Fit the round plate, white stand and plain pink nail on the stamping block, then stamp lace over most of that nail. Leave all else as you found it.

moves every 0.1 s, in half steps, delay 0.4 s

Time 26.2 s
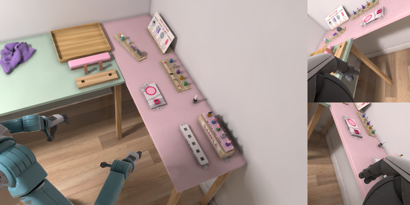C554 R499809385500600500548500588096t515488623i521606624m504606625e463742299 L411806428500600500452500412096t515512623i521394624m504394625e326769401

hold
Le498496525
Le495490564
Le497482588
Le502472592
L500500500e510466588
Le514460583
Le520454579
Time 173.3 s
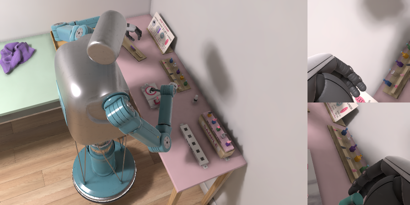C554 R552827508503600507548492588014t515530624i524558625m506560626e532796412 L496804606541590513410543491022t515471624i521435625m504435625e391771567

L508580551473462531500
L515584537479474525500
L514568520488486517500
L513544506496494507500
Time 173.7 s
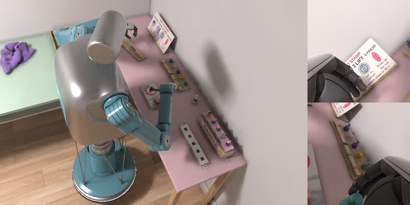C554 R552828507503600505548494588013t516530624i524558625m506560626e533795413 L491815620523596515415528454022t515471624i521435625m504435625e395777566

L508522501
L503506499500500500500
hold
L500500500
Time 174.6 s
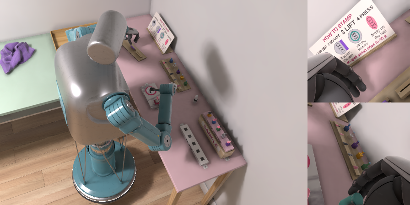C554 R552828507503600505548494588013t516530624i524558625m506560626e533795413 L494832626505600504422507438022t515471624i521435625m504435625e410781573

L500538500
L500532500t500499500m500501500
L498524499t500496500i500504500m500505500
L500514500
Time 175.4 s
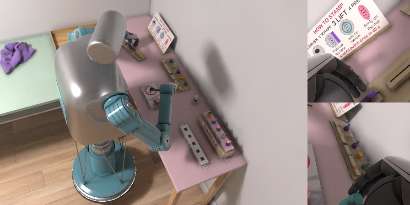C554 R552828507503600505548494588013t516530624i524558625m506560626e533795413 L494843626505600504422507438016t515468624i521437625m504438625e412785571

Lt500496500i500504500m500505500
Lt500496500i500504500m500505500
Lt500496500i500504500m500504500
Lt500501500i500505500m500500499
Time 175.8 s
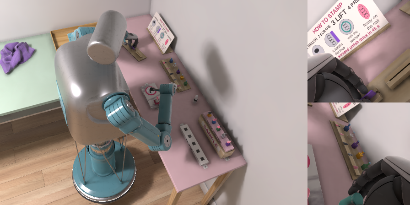C554 R552828507503600505548494588013t516530624i524558625m506560626e533795413 L494843626505600504422507438008t515465624i521441625m504443625e412785571

Lt500497499i500501500m500502499
Lt501490497i500505498m500504498
Lt502482493i499508495m500507497
Lt502481492i499510495
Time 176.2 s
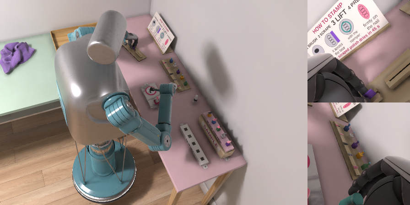C554 R552828507503600505548494588013t516530624i524558625m506560626e533795413 L494843626505600504422507438000t515462625i521446626m504447626e412785571

Li499510495m501508496
hold
hold
L500494500
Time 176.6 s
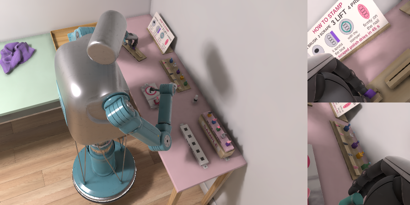C554 R552828507503600505548494588013t516530624i524558625m506560626e533795413 L494843626505600504422507438000t515460624i521447624m504448625e412785571

L500488500
L501476498
L502466494500502500500
L509460474497504503500
L518462447496508505500
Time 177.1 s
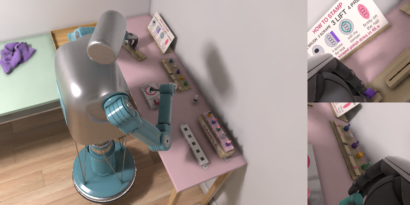C554 R552828507503600505548494588013t516530624i524558625m506560626e533795413 L494843626505600504422507438000t516460624i521447624m504448625e412785571

L528468417496512507500
L536480394495516509500
L541488381494516511500
L542494377495514509500
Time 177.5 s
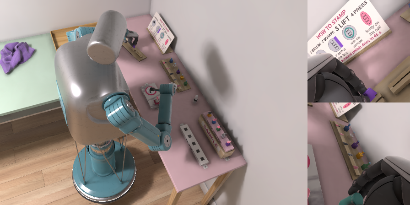C554 R552828508503600505548494588013t516530624i524558625m506560626e533795413 L495835622504600503421505440000t516459623i521447624m504448625e410783572

L540498376495514509500
L540498376495514509500
L542500377495514509500
L543504375495514509500
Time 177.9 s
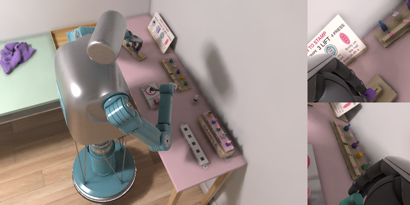C554 R552828507503600505548494588013t516530624i524558625m506560626e533795413 L501831602498600501415499447000t516459623i521447624m504448625e411785571

L543506375493514508500
L542508377494514506500
L541514379496514507500
L538518384496514507500
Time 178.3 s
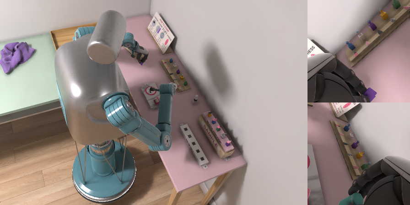C554 R552828507503600505548494588013t516530624i524558625m506560626e533795413 L511831572491600498410491457000t516459623i521447624m504448625e423794566

L532522399496510507500
L525524422496508505500
L517522451
L508516477
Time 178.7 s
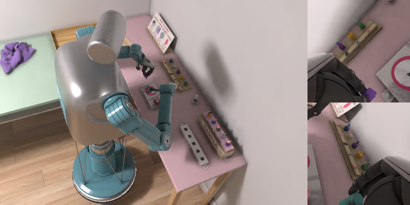C554 R552828507503600505548494588013t516530624i524558625m506560626e533795413 L519834545485599496407484467000t516459623i521447624m504448625e437802556

L503508492
hold
hold
Lt501483494m500508496
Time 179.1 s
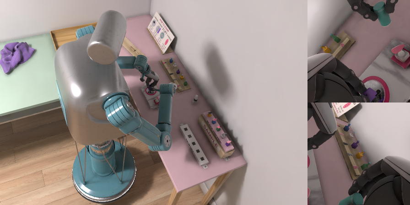C554 R552828507503600505548494588013t516530624i524558625m506560626e533795413 L524838531482598495406481472000t516459623i521447624m504448625e443805549

hold
L499504502
L499510502502500501500
L499514502504500501500
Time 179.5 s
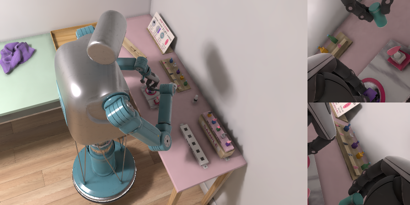C554 R552828507503600505548494588013t516530624i524558625m506560626e533795413 L524839530482598494406481472000t516460624i521447624m504448625e443806549

L500514500
L500512500
L500508500
hold
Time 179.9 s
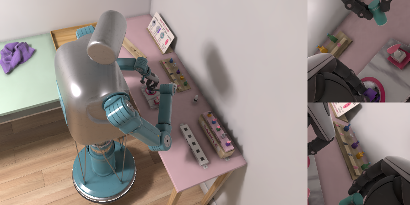C554 R552828507503600505548494588013t516530624i524558625m506560626e533795413 L524840530481598495406481472000t516460624i521447624m504448625e443806549

hold
hold
L498504499
L500504500
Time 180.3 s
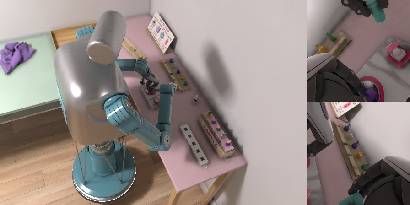C554 R552828507503600505548494588013t516530624i524558625m506560626e533795413 L524842531482598496406481472000t516460624i521447624m504449625e443806549

L504504501
L509504503t500483493
L513502505
L515502505
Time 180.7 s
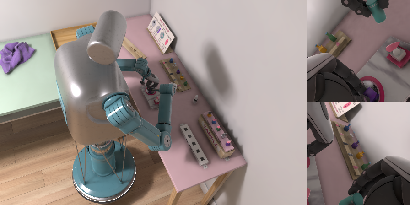C554 R552828507503600505548494588013t516530624i524558625m506560626e533795413 L524842531481598496406481472000t516460624i521447624m504449625e443806549

L517502506
L517502506
L519502506
L519502506
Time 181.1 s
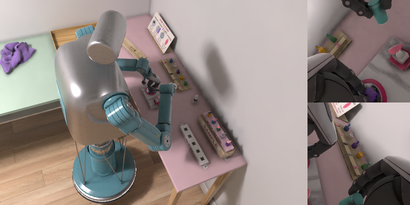C554 R552828507503600505548494588013t516530624i524558625m506560626e533795413 L527842531481598496406481472000t515459624i521447625m504449625e445806548

L517502506
L511502504
L508502503
hold
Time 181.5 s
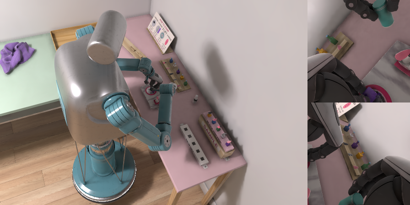C554 R552828507503600505548494588013t516530624i524558625m506560626e533795413 L530842532481598496406481472000t515459624i521447625m504448625e448805548

hold
hold
L499496504
L499488510
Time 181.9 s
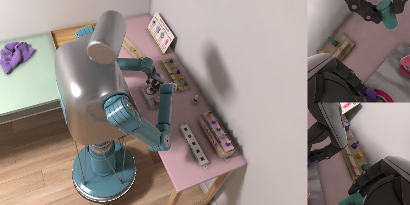C554 R552828507503600505548494588013t516530624i524558625m506560626e533795413 L532842533481598496406481472000t515459624i521447625m504448625e450805548

L493476532503496497500
R497500501 L483468556504492493500
R489500509 L467472584505488491500
R476500521 L456478605506486489500
R451502545497498501500 L450486616506488489500
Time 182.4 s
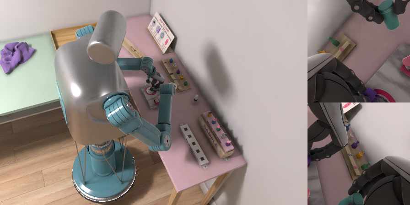C554 R552828507503600505548494588013t516530624i524558625m506560626e533795413 L532841534481598496406481472000t515459624i521447625m504448625e450805549

R427502564 L448492620505488491500
R415508575497500501500 L447494619505488491500
R413516576497500501500 L447496619505488491500
R427526564497500501500 L447498617508488490500
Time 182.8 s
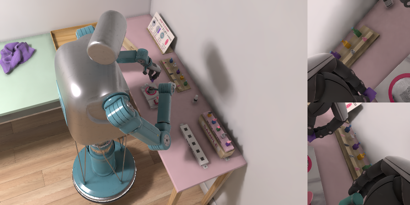C554 R549828511503600505548494588013t516530624i524558625m506560626e531797418 L525834554489599499408489463000t515459624i521447625m504448625e436800560

R447530545e481496544 L447500617508488490500
R470526526e503492522 L445504617505488491500
R488516511500500500500e508492509 L447506617505488491500
R497508503e506496502 L448510615505488491500
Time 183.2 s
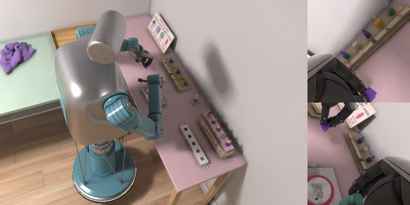C554 R531830526502600503547497588013t516530624i524558625m506560626e522798434 L514833580496600502411497455000t515459624i521447625m504448625e420791568

R500502500 L449514612507488492500
L455520595506490494500
L464524574504492495500
L478520547
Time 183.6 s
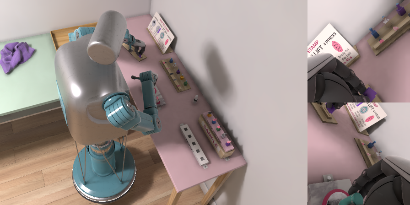C554 R526835531502600502548498588013t516530624i524558625m506560626e522797437 L503834605503600506415505447000t515459624i521447625m504448625e410783572

L490514522
L497508508
hold
hold
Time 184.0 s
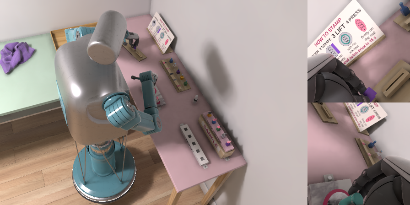C554 R526835531502600502547498588013t516530624i524558625m506560626e522797437 L494838625507599509419511442000t515459624i521447625m504448625e408780574

R500504500
R501506503501500498500e509494499
R503510503501500496500e515492501 Lt499483493i499510496
R506512502502500494500e513492500
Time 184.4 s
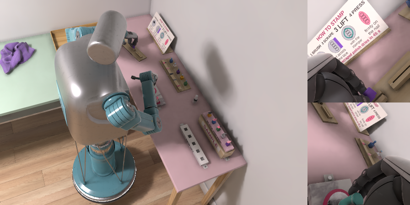C554 R526835531502600502547498588013t516530624i524558625m506560626e522797437 L493840626507599509419511442000t515459624i521447625m504448625e409780574

R504512501
R502508501
R500510500
R500514500
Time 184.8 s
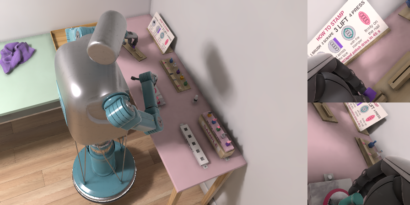C554 R526837532504600503547496588013t516530624i524558625m506560626e524796437 L494840626507599509419511442000t515459624i520446625m504448625e409780574

hold
R501514498
hold
hold
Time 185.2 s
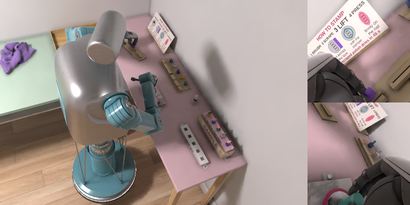C554 R527838532505600503547495588013t515530624i524558625m506559625e524796437 L493840626507599509419511442000t515459624i520446625m504448625e409780574

R501510498
R501504498
R501492496
R503474491
R510452476
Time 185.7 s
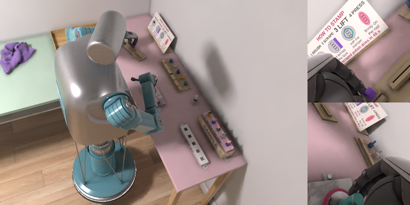C554 R527838532505600503547495588013t515530624i524558625m506559625e524796437 L493840626507599509419511442000t515459624i520446625m504448625e409780574

R519442456
R528444436
R531454422e538492433
R528476429e530494436
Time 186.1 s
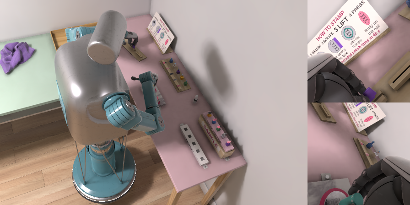C554 R527832529505600503547495588013t515530624i524558625m506560626e526795435 L494840626507599509419511442000t515459624i520446625m504448625e409780574

R521498446t502519494i498493498m500491496e516498446
R513510468
R505510487
R501508496
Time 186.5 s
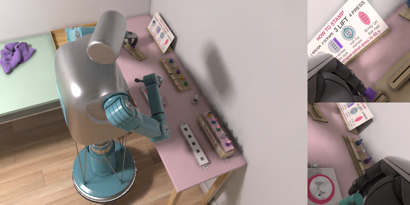C554 R533823516505600503547495588013t515530624i524558625m506560626e532794425 L494840626507599509419511442000t515459624i520446625m504448625e409780574

hold
hold
hold
R500502500
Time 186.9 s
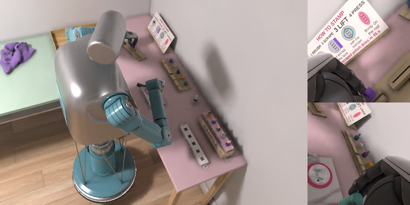C554 R535825510505600503547495588014t516530624i524559625m507560626e534794417 L494840626507599509419511442000t515459624i520446625m504448625e409780574

R502506501
R502510501502500501500
R500512500
R501512498
R501510498
R500510500
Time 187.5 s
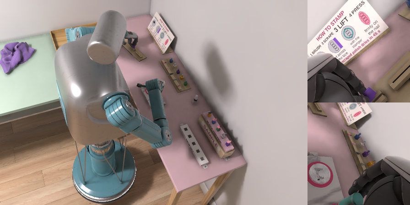C554 R535825510505600503547495588014t516530624i524559625m507560626e534794417 L494840626507599509419511442000t515459624i520446625m504448625e409780574

R500512500
R501514498
hold
R501514496
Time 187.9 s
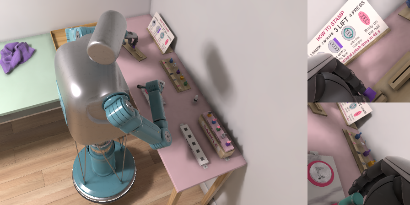C554 R535827510504600504547494588014t516531624i524559625m507560626e533795416 L493840626507599509419511442000t515459624i520446625m504448625e409780574

hold
hold
R501510498497502501500
R501506496
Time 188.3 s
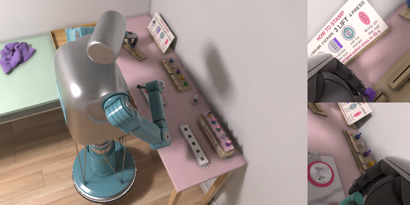C554 R535827511505600505547494588013t516531624i524559625m507560626e533795416 L493840626507599509419511442000t515459624i520446625m504448625e409780574

R501498496
R501486496
R508470496t501518494i498491497
R513456494
R520452490
